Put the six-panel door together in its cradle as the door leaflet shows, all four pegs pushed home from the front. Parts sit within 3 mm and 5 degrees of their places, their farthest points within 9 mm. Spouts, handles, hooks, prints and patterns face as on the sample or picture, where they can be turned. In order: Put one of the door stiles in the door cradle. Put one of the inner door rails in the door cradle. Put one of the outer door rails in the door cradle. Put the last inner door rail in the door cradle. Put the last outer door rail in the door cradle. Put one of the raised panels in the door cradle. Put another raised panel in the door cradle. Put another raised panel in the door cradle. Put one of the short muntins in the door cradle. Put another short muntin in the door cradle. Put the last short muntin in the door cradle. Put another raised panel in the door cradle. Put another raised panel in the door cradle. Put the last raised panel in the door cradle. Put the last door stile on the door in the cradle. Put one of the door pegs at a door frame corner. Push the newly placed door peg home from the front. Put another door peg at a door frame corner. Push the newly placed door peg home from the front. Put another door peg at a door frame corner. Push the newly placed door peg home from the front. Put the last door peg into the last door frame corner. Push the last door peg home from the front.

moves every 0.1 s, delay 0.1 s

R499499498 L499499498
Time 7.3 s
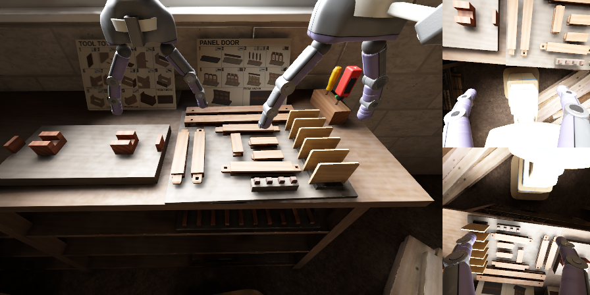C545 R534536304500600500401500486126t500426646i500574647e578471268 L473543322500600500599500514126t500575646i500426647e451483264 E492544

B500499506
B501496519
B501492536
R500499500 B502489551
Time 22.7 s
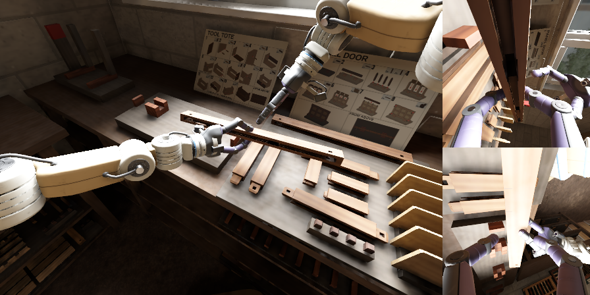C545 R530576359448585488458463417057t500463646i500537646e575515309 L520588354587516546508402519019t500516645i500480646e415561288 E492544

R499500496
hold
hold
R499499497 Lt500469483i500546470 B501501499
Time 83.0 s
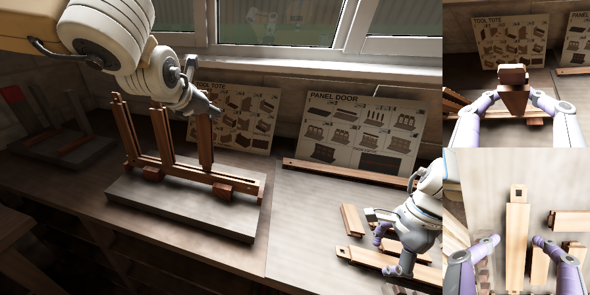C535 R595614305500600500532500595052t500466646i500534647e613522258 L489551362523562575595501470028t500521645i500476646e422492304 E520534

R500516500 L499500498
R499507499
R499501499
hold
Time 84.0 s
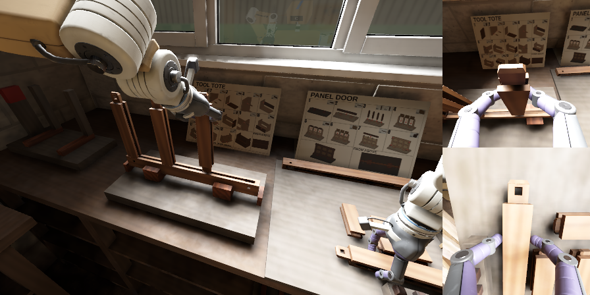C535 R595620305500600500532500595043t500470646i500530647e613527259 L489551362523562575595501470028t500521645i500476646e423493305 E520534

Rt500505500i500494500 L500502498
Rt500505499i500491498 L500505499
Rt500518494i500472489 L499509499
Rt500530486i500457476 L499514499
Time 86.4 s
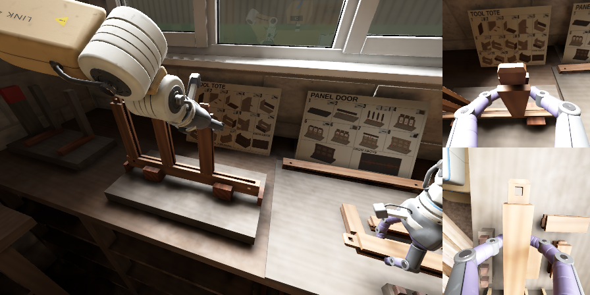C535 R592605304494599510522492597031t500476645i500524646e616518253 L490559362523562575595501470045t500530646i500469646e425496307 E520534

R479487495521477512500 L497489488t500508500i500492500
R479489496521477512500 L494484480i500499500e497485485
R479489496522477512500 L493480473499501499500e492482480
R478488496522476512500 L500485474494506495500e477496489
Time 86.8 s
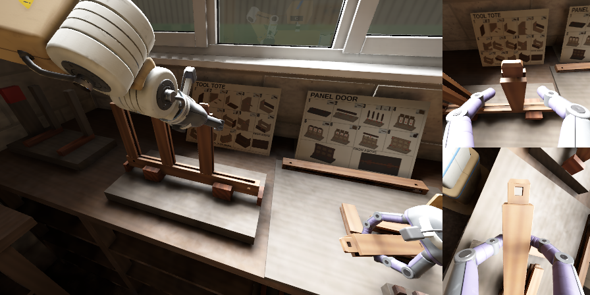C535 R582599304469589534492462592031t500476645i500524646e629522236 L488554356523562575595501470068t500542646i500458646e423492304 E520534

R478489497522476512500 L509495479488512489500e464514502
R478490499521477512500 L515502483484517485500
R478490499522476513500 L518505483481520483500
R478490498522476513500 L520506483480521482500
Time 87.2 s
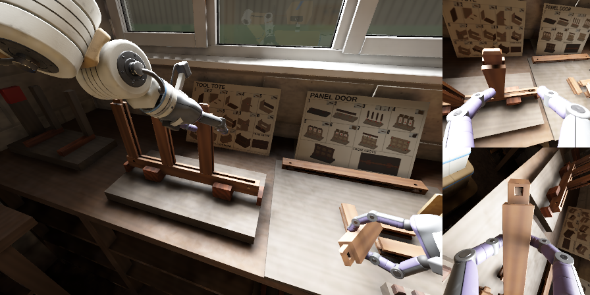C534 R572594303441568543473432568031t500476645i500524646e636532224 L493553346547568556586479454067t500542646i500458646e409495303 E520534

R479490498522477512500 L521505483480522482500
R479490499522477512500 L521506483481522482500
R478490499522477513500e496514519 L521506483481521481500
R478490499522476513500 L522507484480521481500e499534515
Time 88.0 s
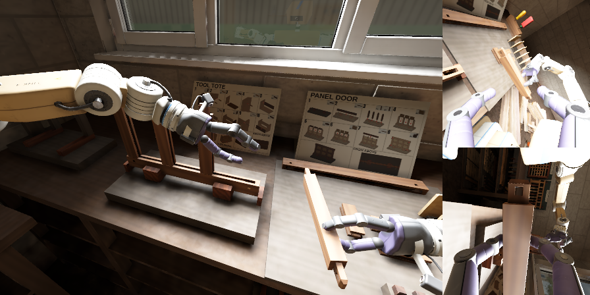C535 R553585302403518515481402496031t500476645i500524646e633547235 L512558331588544481529420448067t500542646i500458646e400525314 E520534

R476489499521477512500 L514505493496503496500
R478489498520479511500 L507502495
R481491498517483509500 L502500498
R486493499512487507500
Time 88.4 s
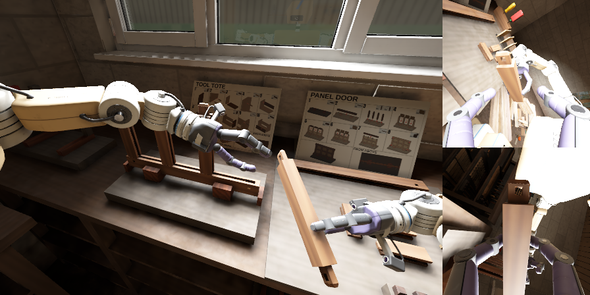C535 R544581301401501484505408462031t500476645i500524646e622555250 L519560327589535470518414453067t500542646i500458646e404530317 E520534

R492495499507492504500
R496497498503497502500
hold
hold
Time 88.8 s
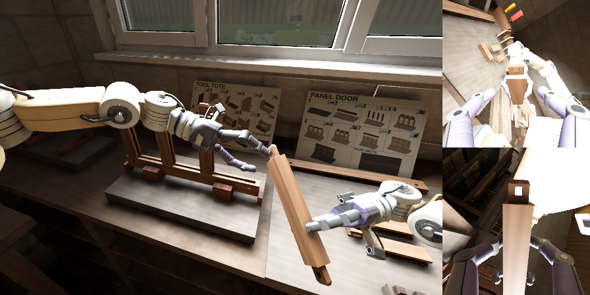C535 R540579301404497471518414452031t500476645i500524646e615557257 L519560327589534471518414453067t500542646i500458646e405531317 E520534

hold
hold
L505500497t500495500i500505500
L511503494501501499500
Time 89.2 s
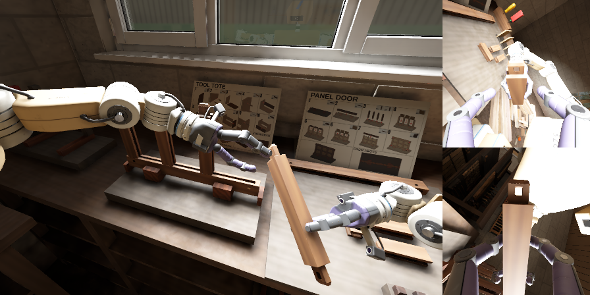C535 R539579301404497471518414452031t500476645i500524646e615558257 L519560327589534471518414453067t500542646i500459646e405531318 E520534

L519506491t500495500i500505500
L524507490501500499500t500495500i500505500
L521506490t500495500i500505500
L514504493500500499500t500495500i500505500
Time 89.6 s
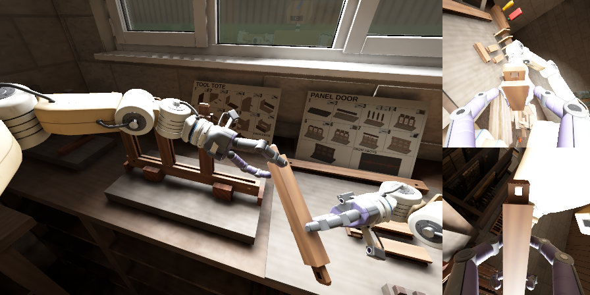C535 R539579301404497471518414452031t500476645i500524646e615558257 L528563324589534470516414452054t500535646i500465646e410532320 E520534

L507502496t500496500i500505500
Lt500496500i500505500
Lt500496500i500505500
Lt500496500i500505500
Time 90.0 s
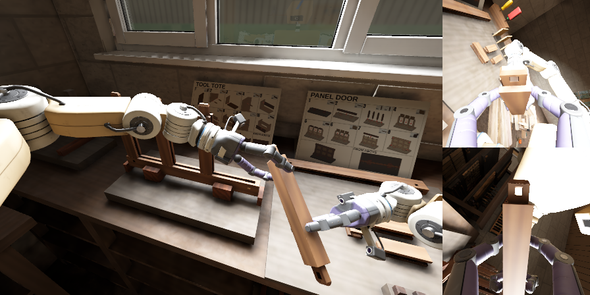C535 R539579301404497471517414452031t500476645i500524646e615558257 L530564323589533470515414452043t500530646i500470646e414533321 E520534

Lt500496500i500504500
Lt500496500i500504500
Lt500501500i500500501
Lt500488496i500518494
Lt500476491i500536484
Lt500467484i500546473
Li500544475
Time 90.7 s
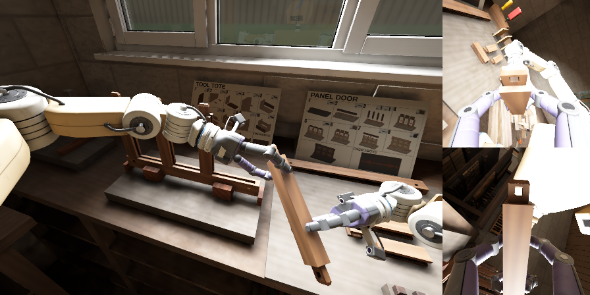C535 R539579301404497471517414452031t500476645i500524646e615558257 L530564323589533470515414452031t500525645i500477646e413533321 E520534

Lt500467484i500544474
Rt500525490i500462481
Rt500509498i500486496
Rt500499500i500501500
Rt500497500i500503500
Rt500496500i500504500
Rt500491500i500509500
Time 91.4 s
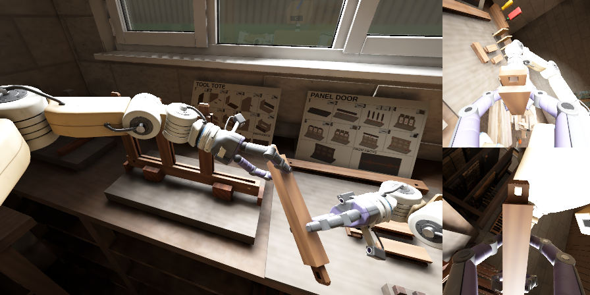C535 R539579301404497471517414452038t500473646i500527647e615557257 L530564323589533470516414452030t500524645i500477645e413533321 E520534

Rt500490500i500507500
R500499499t500494500
Rt500499501
hold
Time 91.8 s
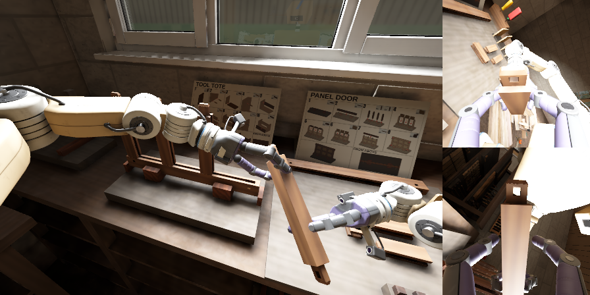C535 R540579301404497471518414452054t500464646i500534647e615558257 L530565323589533470516414452030t500524645i500477645e413533321 E520534

hold
R505499500t500501500
R512499502
R523500506501500499500
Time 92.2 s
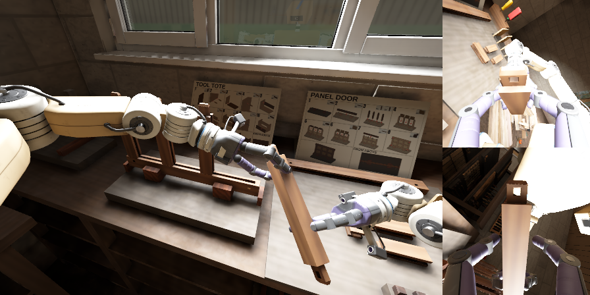C535 R541579301404497471518414452053t500465646i500534647e615558257 L530564323589533470516414452030t500524645i500477645e413533321 E520534

R529502511503501498500 L500498499
R523508517510504495500 L499494501502499503500
R512514523518507492500 L497487505504498507500
R503517527524508489500 L494477510506496513500
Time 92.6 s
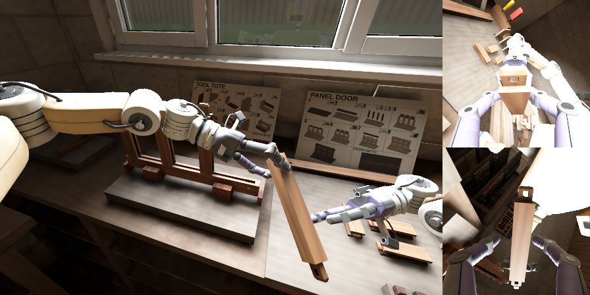C535 R551582308403505475511419442052t500465646i500534647e614557258 L530563324589537472519416450030t500524645i500477645e413532321 E520534

R496518531526509487500 L492469515509493518500
R489517536528510487500 L490465516513490522500e518440482
R483515539528510488500 L489466515516486523500
R479513541528509488500 L490473510519482520500
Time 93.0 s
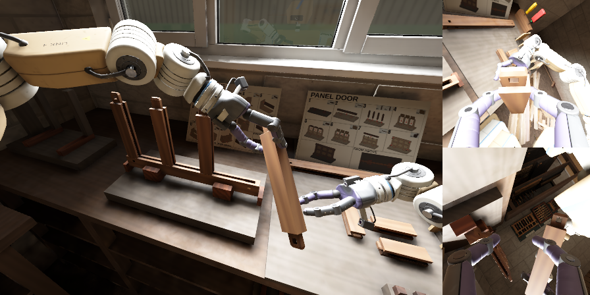C535 R550590322404526492492443418052t500465646i500534647e610552263 L527553330579559486542430443030t500524645i500477645e417512316 E520534

R476512542529509488500 L490482505522479517500
R478510538525509489500 L490489502523479514500
R482508532521508491500 L491491501524478513500
R487505522515506494500 L492493501523478512500
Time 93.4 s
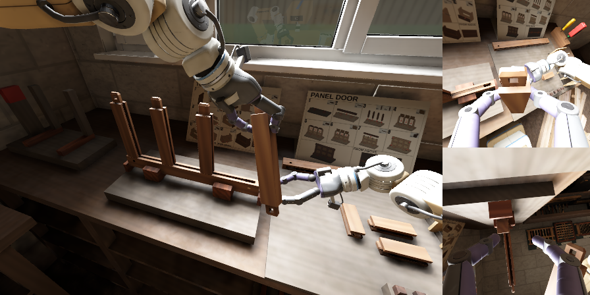C535 R540597342411541519473487405052t500465646i500534647e601548269 L521545335557575533577467445030t500524645i500477645e426492304 E520534

R492503513510504496500 L493493503523479512500
R497501504 L498496514520482511500
R498500500 L503499525516485509500
L507503530510491505500e536506497
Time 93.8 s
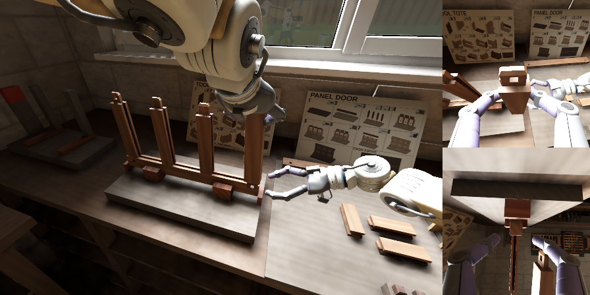C535 R537598348414542528469500405052t500465646i500534647e597547271 L519543340532568566592493462030t500524645i500477645e444481291 E520534

L508507529e521510507
L504511518
L501513507
L500508500
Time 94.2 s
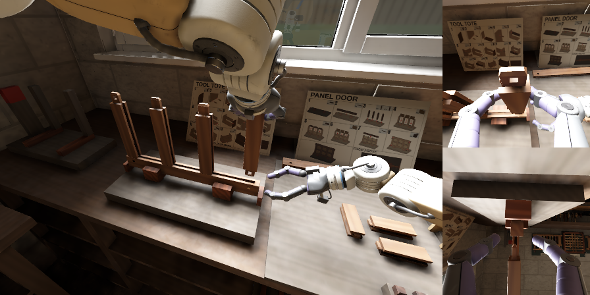C535 R537599348414542528469500405052t500465646i500534647e597548270 L521546352524563574595500469030t500524645i500477645e454484291 E520534

hold
hold
hold
R495500500t500512500i500488500 L500502498
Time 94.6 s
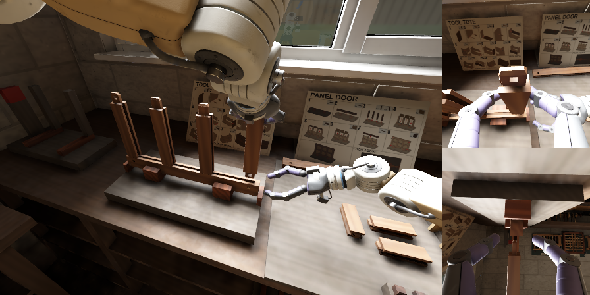C535 R537599348414542528469500405052t500465646i500534647e597547271 L521548352524563574595500469030t500524645i500477645e455485292 E520534

R490503501 L500505497499500500500
R483507503t500513500i500488500e489510505 L500506498
R478508505t500504499i500495499e484514505 L500505498
R481507504t500514495i500480493 L499502498
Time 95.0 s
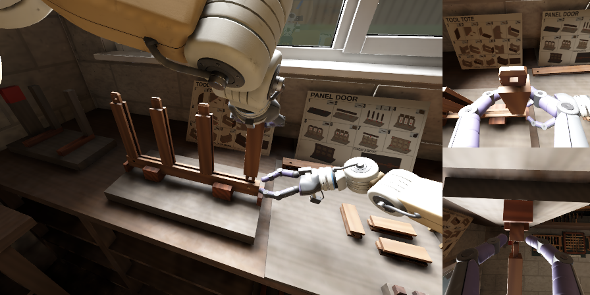C535 R532601350414542528469500405027t500479646i500522647e595550272 L522551351524564573595500469030t500524645i500477645e456485293 E520534

R487504502t500504499i500494499
R494501500t500515495i500479492 L499498499
R496500499t500526487i500463480
Rt500531483i500457473
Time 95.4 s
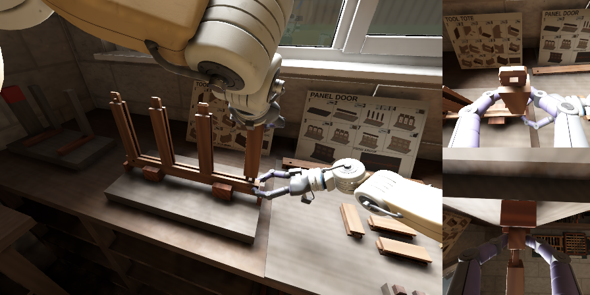C535 R528603351414542528469500405020t500482645i500519646e590553273 L522551351524564573595500469030t500524645i500477645e456486293 E520534

Rt500528485i500459475
Rt500527486i500460477
Rt500526487i500461478
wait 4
L498499499
hold
L498498499
hold
Rt500525488i500462479
hold
L499499499500499500500
hold
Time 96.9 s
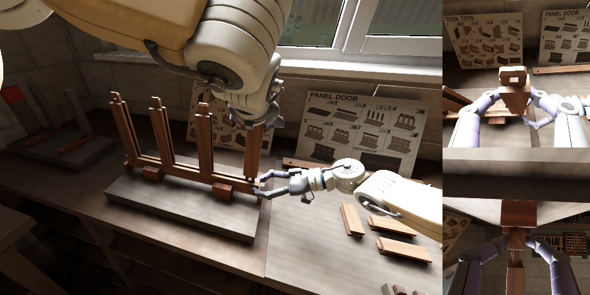C535 R527603351414542528469500405019t500483645i500519645e590553273 L522551351524564573595500469030t500524645i500477645e455486294 E520534

hold
L498498499
L498500499
L498502499
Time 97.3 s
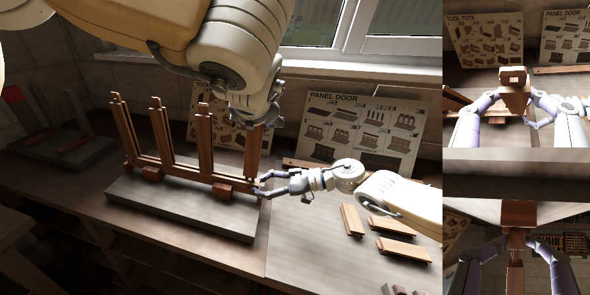C535 R527603351414542528469500405019t500483645i500519645e590553273 L522551351523564574595500470030t500524645i500477645e456486293 E520534

L499506499
L499509498
L499514498
L499517500
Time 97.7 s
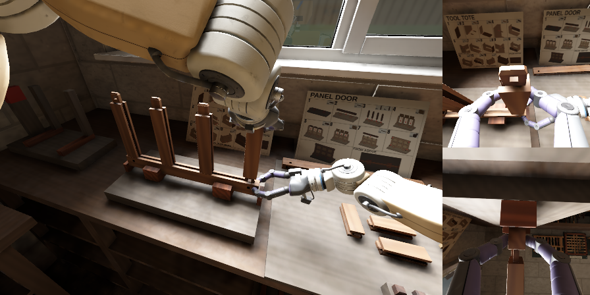C534 R528603351414542528469500405019t500483645i500519645e590553273 L522553352523563574595500470030t500524645i500477645e456486294 E520534

L499517500
L498516499
L498513499
L499510499
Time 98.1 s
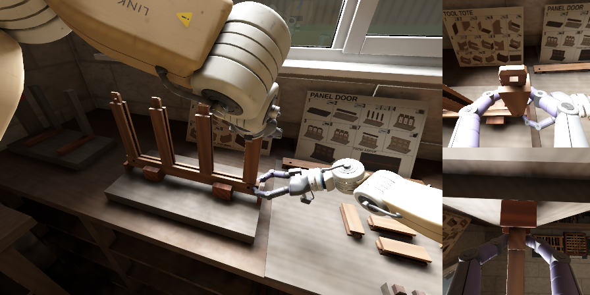C534 R527603351414542528469500405019t500483645i500519645e590553273 L522558352523563574595500470030t500524645i500477645e458488296 E520534

hold
hold
Rt500525488i500463480 L498504499
L498501499
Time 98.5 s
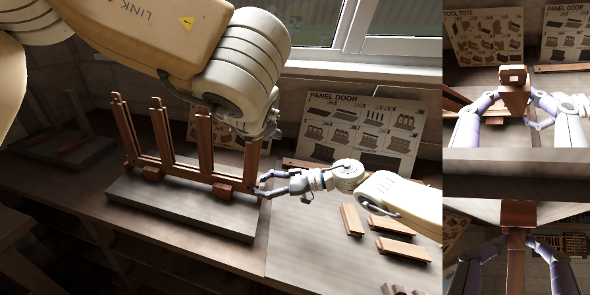C534 R528603352414542528469500405019t500483645i500519645e590553274 L522558352523563574595500470030t500524645i500477645e458489297 E520534

hold
L498501499
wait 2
Rt500519492i500471487 Lt500475490i500536483
Rt500507498i500489497 L499500499t500491497i500513496
Rt500499500i500501500 Lt500501500i500499500
Rt500497500i500503500 L498499499t500503500i500497500
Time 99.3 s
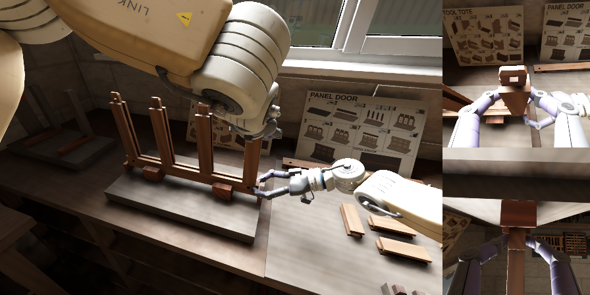C535 R527603351414542528469500405021t500482645i500519646e590553273 L522558351523564574595500470032t500524645i500476646e458489296 E520534

Rt500495500i500504500 Lt500505500i500496500
R499498498t500491500i500507500 L498498498t500512500i500489500
R504496496 L498495494t500513501i500488501
R511493494t500495501i500504501 L497491489t500507501i500492501
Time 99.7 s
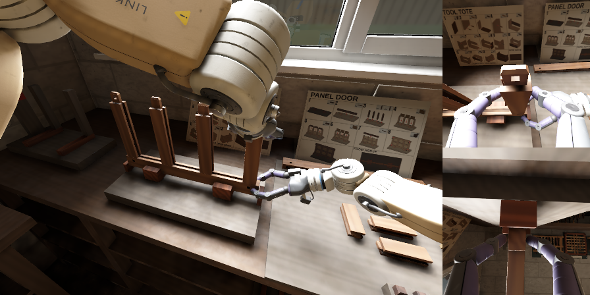C535 R527603351414542528469500405034t500475645i500525646e590553273 L521558351523564573595500470049t500534645i500469646e458488296 E520534

R520488492 L494484481
R525486490 L492480477
R521487490 L494483480t500499500
R515491493 L496488486500499500500
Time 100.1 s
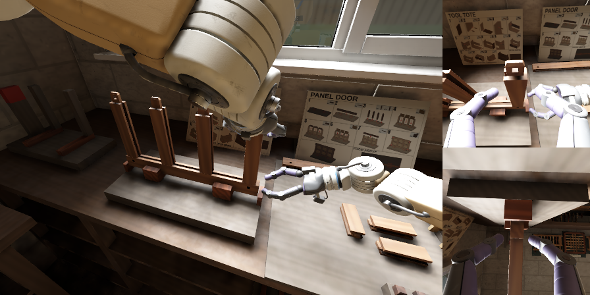C535 R536599348414542528469500405040t500471646i500528647e597548271 L519551343523563574595500470058t500538646i500463647e455484292 E520534

R507495497 L497494494
L498497498
Le501499499
R498499498
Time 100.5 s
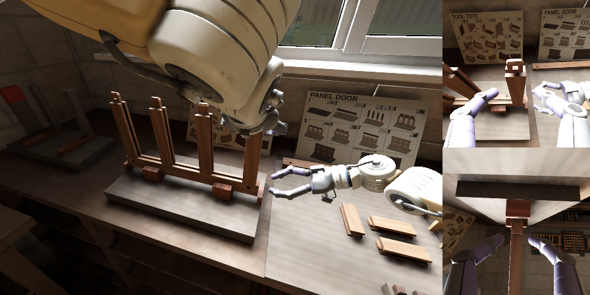C535 R539597348414542528469500405040t500471646i500528647e600546269 L518549341523564574596500470058t500538646i500463647e454482289 E520534

hold
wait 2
L500499499
hold
hold
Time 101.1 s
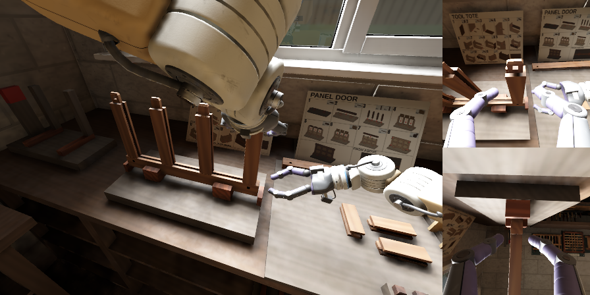C535 R539598347414542528469500405040t500471646i500528647e600546269 L518550341523564574596500471058t500538646i500463647e454482289 E520534

hold
R499497498 L499498499
R499494498e499499500 L499495499e500500505
R500489499e499495499 L499490499e500496508
R499485499e499491499 L499485499e500492509
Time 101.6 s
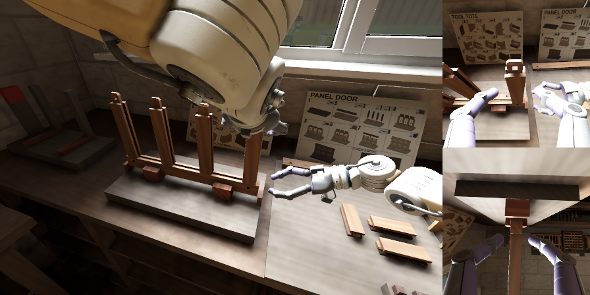C535 R539597347414542528469500405040t500471646i500528647e600546269 L518549341523564574596500470058t500538646i500463647e454482289 E520534

R499482498e498487499 L499481499e500488508
R499478498e498483500 L499478499e500485507
R499473499e498480500 L499474499e499483506
R499473498e499480500 L499473499e499483505
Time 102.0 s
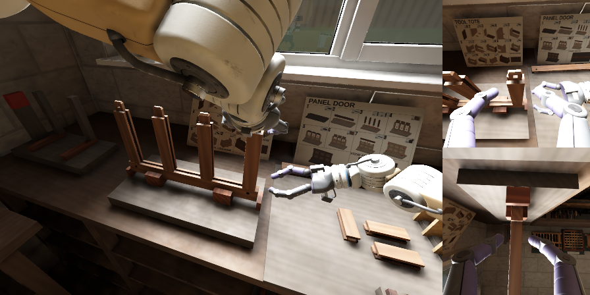C535 R539597348414542528469500405040t500471646i500528647e601545269 L519549342523564574596500470058t500538646i500463647e454483292 E520534

R499475499e498481500 L499476499e500483504
R499478499e497483501 L499479499e500484504
R499478498e497483501 L499479499e500484504
R499480498e497484501 L499480498e500484504
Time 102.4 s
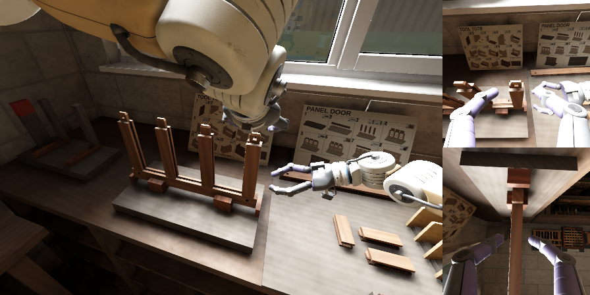C535 R539596349414542528469500405040t500471646i500528647e601546269 L519548343523564574596500470058t500538646i500463647e454485294 E520534

R499479498e497484501 L499479498e500484504
R499479499e497484501 L499479499e500484504
R499481499e497485501 L499481499e501485504
R499481498e497485501 L499481499e501485504
